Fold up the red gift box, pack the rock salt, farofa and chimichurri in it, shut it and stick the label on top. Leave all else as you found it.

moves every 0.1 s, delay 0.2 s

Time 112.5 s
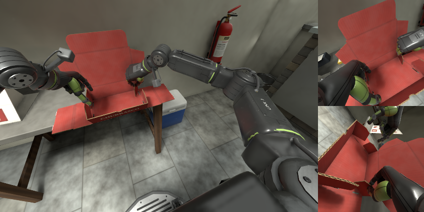C546 R469591375488590542401491490000t515543622i517554624m506545563r490543556l478541551e567562332 L429578337531594512533501406045t515495625i515413625m506457574r490460566l479461560e374543246

L481501479501495497500t500497500i500502500m500500501r500500501
L481501479501494498500t500499500i500502500m500500501r500500501
L481501480501494498500t501489499i501513499m500500498r500500499l500500499
L481501480501495497500t500496500i500503500m500500499r500499500l500500501
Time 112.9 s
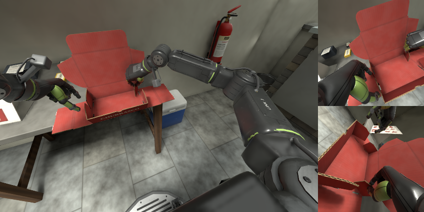C546 R469591375488590542401491490000t515543622i517554624m506545563r490543556l478541551e567562332 L420579328534593516541501409036t515489625i515419625m506456574r490460566l479461559e369546235

L478504479501495495500t500499500i499500500m500500501r500500501
L474508478502494493500t499501500i499495500m500500501r500500501
L466514478503492489500t500501500
L458520477505490485500i500498500
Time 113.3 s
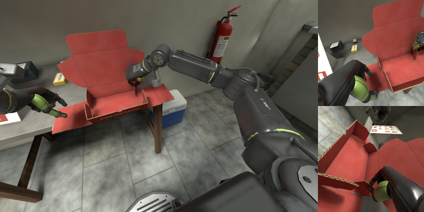C546 R469591375488590542401491490000t515543622i517554624m506545563r490543556l478541551e567562332 L411581320538590521548500413029t515484624i515425625m506456574r490460566l478461560e367550220

L452527476507489481500t500503500i500496500
L448531476507489479500
L459524482506491484500
L481510492503495493500
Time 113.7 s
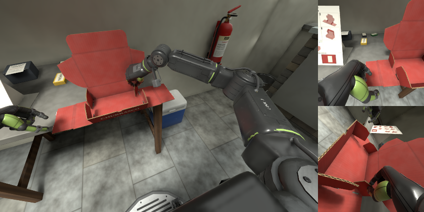C546 R469591375488590542401491490000t515543622i517554624m506545563r490543556l478541551e567562332 L393590310554577535560493420032t515485624i515421625m506456574r490460567l478461560e368555196

hold
hold
hold
hold
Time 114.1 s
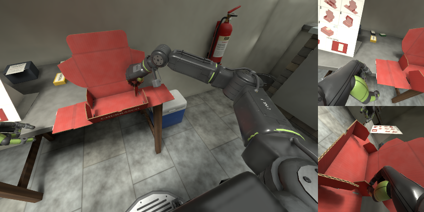C546 R469591375488590542401491490000t515543622i517554624m506545563r490543556l478541551e567562332 L385594307560569541564490424034t515487624i515419625m506456574r490460567l478461560e370556192

Rt508525488i508467479
L502499500
hold
hold
L502503501500500499500t500501500
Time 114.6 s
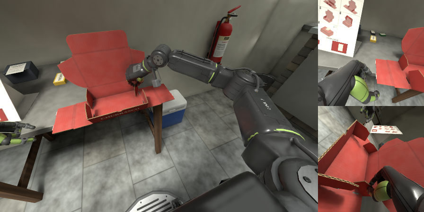C546 R469591375488590542401491490000t515542622i517553624m506545563r490543556l478541551e567562332 L386594307559569541564490424034t515487624i515419625m506456574r490460567l478461560e369556192

L504518501501499497500t500502500i500498500
L507534502501497495500t500503500
L512535505501497495500t500502500
L518527508501498496500
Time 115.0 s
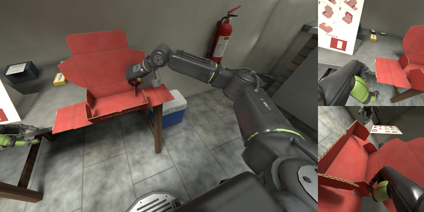C546 R469591375488590542401491490000t515542622i517553624m506545563r490543556l478541551e567562332 L387602307561566543565488425036t515488624i515418625m506456574r490460567l478461560e369557193

L523515511
L525503512501499501500t500501500i500498500e496502516
L519484510502499504500e498497510
L512467507502500507500t500504500i500496500
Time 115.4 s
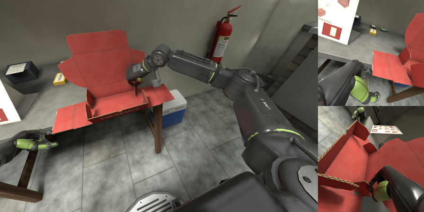C546 R469591375488590542401491490000t515542622i517553624m506545563r490543556l478541551e567562332 L396610311562564545567487427038t515489624i515417625m506456574r490460567l478461560e368559199

L510462505503500509500
L513465504504501510500t500505500i500494501
L514474504504501509500i501495501
L515481506504502507500t500505500i501494500
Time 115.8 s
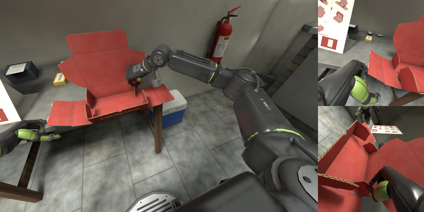C546 R469591375488590542401491490000t515542622i517553624m506545563r490543556l478541551e567562332 L401596314554569548567498426044t515493624i514412625m506456574r490460567l478461560e368557200

L516485506504502506500t500504500i501496500
L516486506504502506500t500506500i501494500
L516488507504501506500t500504500i501495500
L516490507504501505500t500505500i501495499
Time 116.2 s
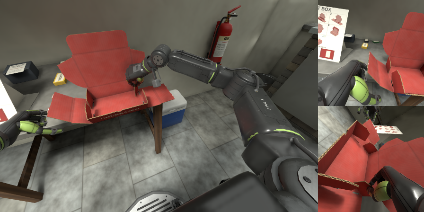C546 R469591375488590542401491490000t515542622i517553624m506545563r490543556l478541551e567562332 L406589316548571551565510425054t515499624i515404625m506456574r490460567l478461560e367556204

L516494507504500504500
L516496507504499504500t500505500i501495499
L516497507503499504500
L516498507503498505500t500505499i501496499e500501521
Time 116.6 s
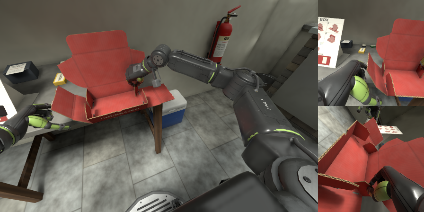C546 R469591375488590542401491490000t515542622i517553624m506545563r490543556l478541551e567562332 L413586319543571556565519426063t515505624i515398624m506456574r490460567l478461560e366557210

L519500509505497506500t500503500e501502527
L521502511506496507500t500503500
L521505514506496507500i501501500
L517505517507496506500i501504501
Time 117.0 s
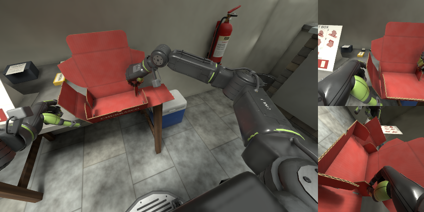C546 R469591375488590542401491490000t515542622i517553624m506545563r490543556l478541551e567562332 L419585323536570561566528430070t515509624i515393623m506456574r490460567l478461560e366558218

L509504519505497503500i501506502
L501502519503499502500t500499501i501508503
L500499516502503505500i501509503
L504497512502508510500t501496502i501510503
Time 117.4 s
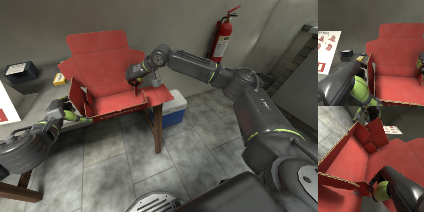C546 R469591375488590542401491490000t515542622i517553624m506545563r490543556l478541551e567562332 L423587331527567569567538436069t514511623i516398625m506456574r490460567l478461560e369563233

L508495508501512516500i500508502
L511494505501515519500t501498501i500504501e499488501
L513494504501517521500t500493502i500504501m500500499r500500498l501500499e499485501
L514496503499517521500i501503500m500500497r500500497l501500497
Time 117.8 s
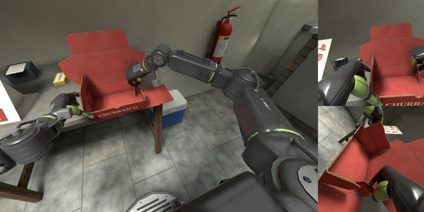C546 R469591375488590542401491490000t515542623i517553624m506545563r490543556l478541551e567562332 L426586335524571566546552428062t516509624i514406627m506456574r490460567l478461560e369561234

L514499502496515517500t499494501
L511501502493512512500t499495501i502504500m500500498r500499498
L509502502492510510500t499495501i502505500
L509503501491509509500t500495501m500500499r500499499
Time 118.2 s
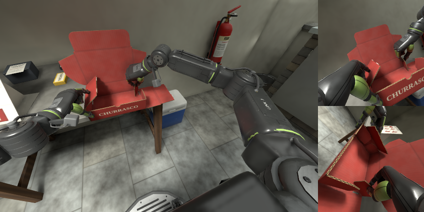C546 R469591375488590542401491490000t515542623i517553624m506545563r490543556l478541551e567562332 L430586336518579558517556419058t515504625i513408626m506456571r490460563l479461557e369554236

L507504501489507509500t500495501i502504500l500500499
L506504501487506509500t500494501i502504501
L506504501486505508500t500494501i502506501m500500499r500500499
L505505501486504508500t500493500i502507500e511473516
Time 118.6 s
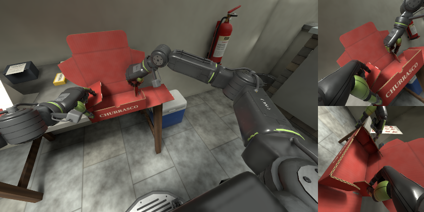C546 R469592375488590542401491490000t515542623i517553624m506545563r490543556l478541551e567562332 L432587336513588546503546411053t515501626i514410626m506456570r490459563l479461557e371549239

L504505501485503507500t500494500i501508500l500499499
L502505501485501505500t500494500i501508500m500500499
L502506500484501504500t500493500i501511500r500500499
L502506500485501504500t500492500i501512500m500500499
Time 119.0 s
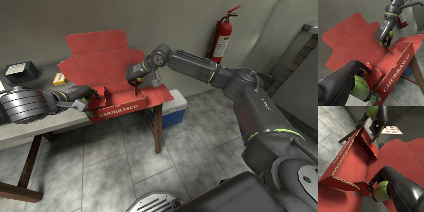C546 R469591375488590542401491490000t515542623i517553624m506545563r490543556l478541551e566562332 L433589336505596526494526404045t515494626i515413626m506456570r490459562l479460556e375537245

L501504500490500503500t500492499i501513499
Rt508525488i508467478 L500502499496500501500t500489498i501513498m500500499r499500499l500500499
Lt501485497i501516497
Lt501481496i501518496m500500498r500499498
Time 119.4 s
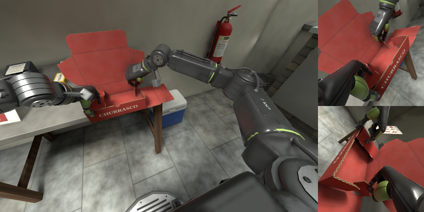C546 R469591375488590542401491490000t515542623i517553624m506545563r490543556l478541551e566562332 L433591335501600509492509401032t515487626i516423626m506456568r490459561l479460555e379531251

Lt501479495i501518495m500500497r500499498l500499498
Lt501487497i501510498m500500497r500499497
Lt500497500i500500502m500499497l501499498
Lt500502501i499495503m500499499r500499498
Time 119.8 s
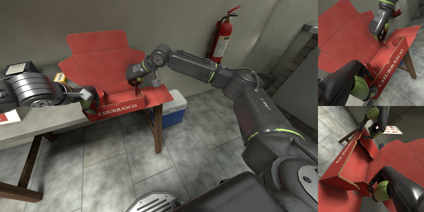C546 R469591375488590542401491490000t515542623i517553624m506545563r490543556l478541551e566562332 L433591335501600509492509401007t516471623i517443621m506456566r490458559l478459553e379531251

Lm500500501r500499500
L499500500i499496502m500500502r500500501l500500501
L497500499499502500500t500507501i499489502m500499503r500502503l501501502
L495500498499504500500t500508501i499487502m500500504r500501503l500501503
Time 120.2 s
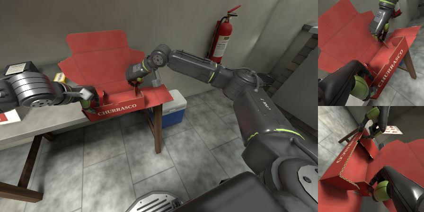C546 R469591375488590542401491490000t515542623i517553624m506545563r490543556l478541551e566562332 L433591335501600509492509401010t516473623i516440624m506456565r490457558l479458552e379531251

L495500497499504500500t499521501i499474501m500501508r500501506l501502506
L495500497499505501500t499506500i499489500r500501505
L494500498499509501500t500513500i500482499m500500505r500501505l500501504
L493500499499513501500t500502500i499493499r500500502
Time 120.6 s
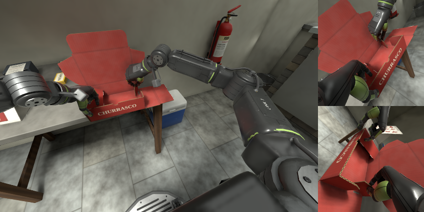C546 R469591375488590542401491490000t515542623i517553624m506545563r490543556l478541551e566562332 L432591334501600508486508401035t515488625i515419626m506457572r490459564l479461558e378532249

L492500499500516502500t500513500i500483499r500500501e496502493
L492499499500519503500t500507500i500490499
L492499501501521504500t500509499i500488498
L492500503503524505500t500504500i500495499
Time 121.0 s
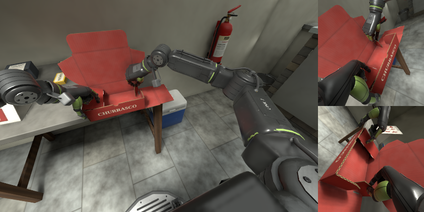C546 R469591375488590542401491490000t515542623i517553624m506545563r490543556l478541551e567562332 L429591333500600507466507406050t515496625i515405625m506456574r490460566l479461560e377533247

L492500505505527507500t500502500
L492500507506530508500t500497501i500507502
L494500508507531507500t501486501i501518503m500500498r500500499l500500499
L496501508508528507500t501477500i501528502m500500497r500500497l501500497
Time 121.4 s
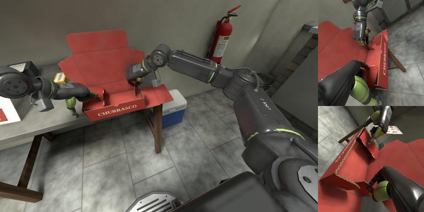C546 R469591375488590542401491490000t515542623i517553624m506545563r490543556l478541551e567562332 L424591336495599514429507430058t515501625i515399624m506456574r490460566l479461560e375540247

L498502507506522507500t502468496i503536498m500500497e504508511
L499503505503516507500i502529497m500500497r500500497l501499497
L500504502499509508500t499515500i499491499m500500503r500500502l500500502
L502503501497504508500t497519501i498484500r500500502l500500502
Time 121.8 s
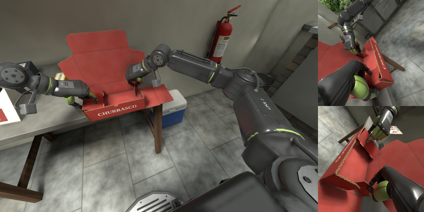C546 R469591375488590542401491490000t515542623i517553624m506545563r490543556l478541551e566562332 L423592339493597524409504458015t517473624i517431625m506456571r490460563l479461557e376545251

L503504501497502509500t497520500i498482499
L504504501497501508500t499503500i499494499r500500502l500500501
L503503501497501508500t500497500i500499500l500500501
L503503501497502508500t501493500i501505501
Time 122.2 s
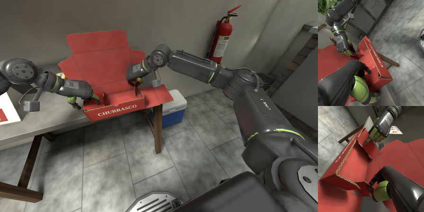C546 R469591375488590542401491490000t515542623i517553624m506545563r490543556l478541551e566562332 L424593340483596521408492462043t514493624i514413625m506456575r490460565l479461559e379542255

L503503501497502508500i501507501
L503504501497502508500t500496500
L502503501497502508500i501500500
L501503500497501507500t500498500
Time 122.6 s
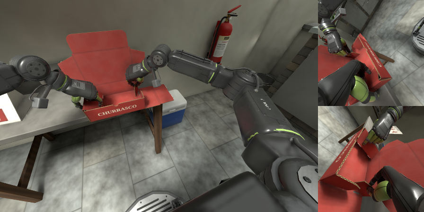C546 R469591375488590542401491490000t515542623i517553624m506545563r490543556l478541551e566562332 L425595340474595518408481465035t515486624i514417625m506456575r490460566l479461559e382540259

L500503499498501507500t500502500e508491507
L499503499498500506500t501495500i501509500m500500499r500500499
L499502499498500506500m500500498r500500498l500500499
L498502499498500505500t501494499i501509499m500500497r500500497l500500498
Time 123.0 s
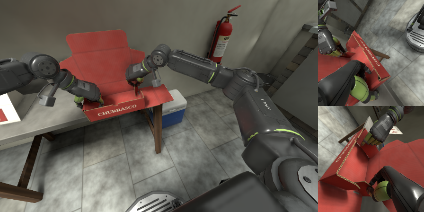C546 R469591375488590542401491490000t515542623i517553624m506545563r490543556l478541551e566562332 L425596340463592514411470467033t515485624i515418625m506456574r490460566l479461559e386536263

L498500499499500503500t500495499i501509499
Lt500496499i501509499m500500498
L498499499500500501500t500497500
L498499499t500496500i500507500
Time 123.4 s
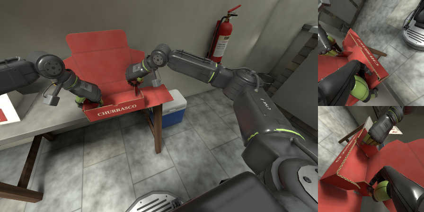C546 R469591375488590542401491490000t515542623i517553624m506545563r490543556l478541551e566562332 L424596340459590513412465468023t516478624i515424625m506456571r490460563l478461558e387535264

L498498498t500496500i500507500l500500499
L497498498i500508499
Lt500496500i501509499
L497499499t500496499
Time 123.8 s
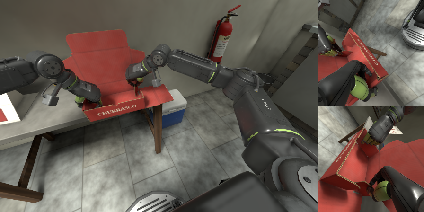C546 R469591375488590542401491490000t515542623i517553624m506545563r490543556l478541551e566562332 L423596340459590513412464468019t516475624i515426626m506456571r490460563l478461557e387535264

L497500498t500496499i501508499
Rt508524489i508466478 L497500498t500496499i501508498
hold
L498499499500500499500
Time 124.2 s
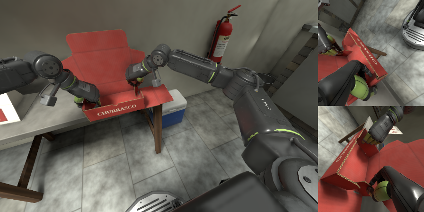C546 R469591375488590542401491490000t515542623i517553624m506545563r490543556l478541551e566562332 L422596339459590513412464468014t515472623i515429625m506456571r490460563l478461557e386535263

L498498499501500495500i500506499
L497497498503500492500
L496496498504500490500
L497496498504500491500i501506499
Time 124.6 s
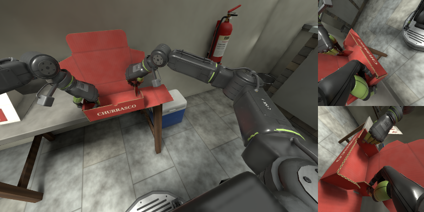C546 R469591375488590542401491490000t515541623i517552624m506545563r490543556l478541551e566562332 L422596339464592514410470467012t515470623i515431625m506456571r490460563l478461557e384537261

L498498499502500495500t500499500
hold
Li501507499
L500499499
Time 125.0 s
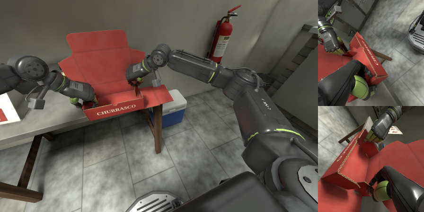C546 R469591375488590542401491490000t515541623i517552624m506545563r490543556l478541551e567562332 L422595339472594517408479466011t515469623i515431625m506456571r490460563l478461557e381540258

L501500500499500502500t500499500
L505502501498500507500
L507503502496500511500t500498500
L508504502496500511500t500495499r500499499
Rt508526488i508468478 L506503501497500507500t500491498i500504500m500500499l501499499
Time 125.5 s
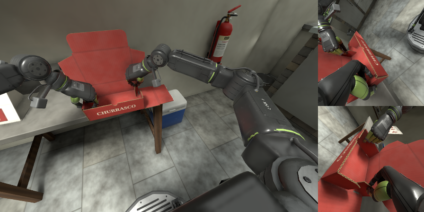C546 R469591375488590542401491490000t515541623i517552624m506545563r490543556l478541551e567562332 L422596340466593515410472467011t515471623i515434624m506456571r490460563l478461557e385537262

Lt501488497
L502501499500501498500t501486497i500504500m500500499r499500499
L500500499502501495500t501486497i501505499m500500499e494502494
L498499498503500493500t501485496i501506498
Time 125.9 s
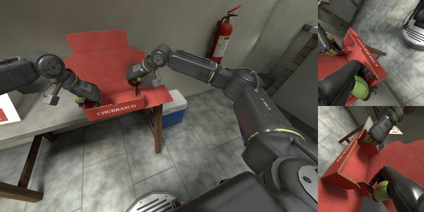C546 R469591375488590542401491490000t515541623i517552624m506545563r490543556l478541551e567562332 L423596340458590512413464468012t515473624i515436625m507456570r490459562l479460556e387536264

L497498498503500492500t501485496i501508498r500500499l500500499
L497498498503500492500t502483495i502512496m500500499
L497497498503500491500i502514496r500499499
L497497498502500493500t502484495i502516495m500500498r500499498l500500499
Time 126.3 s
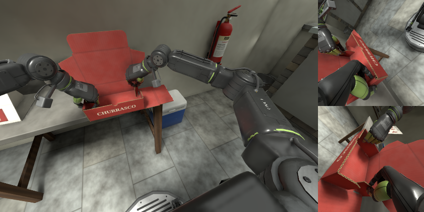C546 R469592375488590542401491490000t515541623i517552624m506545563r490543556l478541551e567562332 L422596339468593516409474467008t515469623i515435625m507456569r490459561l479460555e382539260

Lt502487496i502515496m500500497r500499497l500499498
L500498500501500499500m500500497
L500499500m500500497r500499497l501499498
Lm500499498l500499498
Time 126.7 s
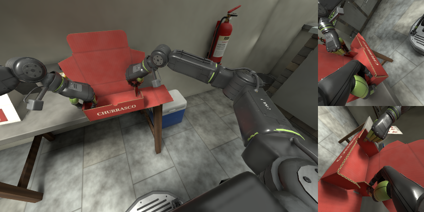C546 R469592375488590542401491490000t515541623i517552624m506545563r490543556l478541551e567562332 L422596339475595518408482466006t515466623i515435625m507456567r490458559l478460554e381541257

hold
hold
L499499498t501486496i502515495m500500499r500499499
hold
Lt502485496i503517495
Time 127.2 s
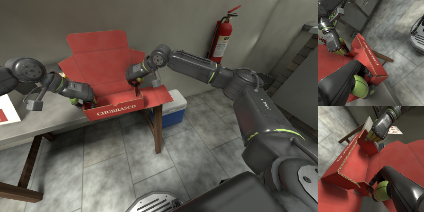C546 R469592375488590542401491490000t515541623i517552624m506545563r490543556l478541551e567562332 L422596339476595519407483466006t515466623i515436625m507455563r490457556l478458551e380541257

Lt503482494i504521493
Lt503478491i504525490
Rt507522490i507471482 Lt504474488i505530487
R500503500t503510497i503487494 Lt504473487i506531486
R500502500t500499500i500501500 Lt504473488
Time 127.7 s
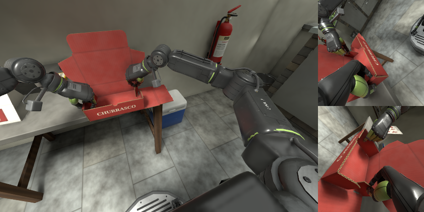C546 R469592375488590542401491490000t515541623i517552624m506545563r490543556l478541551e567562332 L421596339476595519407483466005t515465623i515436625m507455563r490457556l478458551e380541257

R501500500t500497500i499503500 Lt503479492i504525491
R501497499t500500499i499500500 Lt502487496i503517495m500499499l500500499
R502488497t500499500i499501500 Li503516495
R504478494t500497500i499503500 L500499499
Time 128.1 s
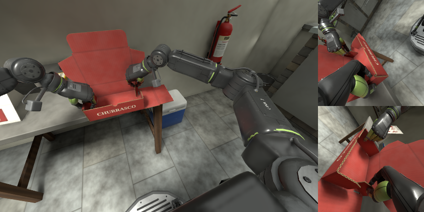C546 R469592375488590541401492490000t515538623i517555624m506545563r490543556l478541551e567562332 L421596339476595519407483466005t515465623i515437625m507455562r490457556l478458551e380541256

R506475493500500501500t500488501i498512500m500499505r500498504l500499502 Li502515495m500500501l501500500
R507477493499502501500t500494501i499506501m500499504r500499503l501498506
R511485493494510504500t500491501i499509501m500499507r500498506
R516493490488519507500t500496500m500500504l500499502
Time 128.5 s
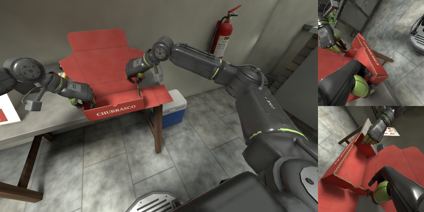C546 R471584373488590541401491491006t515532624i516562625m507544565r490542558l478541552e568559331 L421596339476595519407483466005t516466624i515437625m507455562r490457556l478458550e380541256

R519496488485525509500t500495500i500505500m500501504r500500504l500500502
R520496488484526510500i500502500m500501503r500500502e524498491
R520497488484526510500t500496500i500503500r500500502
R520498488484526509500t500496500i500503500m500500502r500500502l500500502
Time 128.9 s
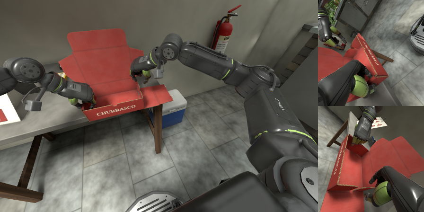C546 R477581368488595528404481522015t515526624i515569625m507544571r490541563l478539557e575558329 L421596339476595519407483466005t516466624i515437625m507455562r490457556l478458550e380541256

R519498488484525509500r500500502
R519497488485525509500t500497500i500502500m500499501r500499501
R520498488484526509500m500499501r500499501
R520498488484526510500t500498500i500502500l501500500
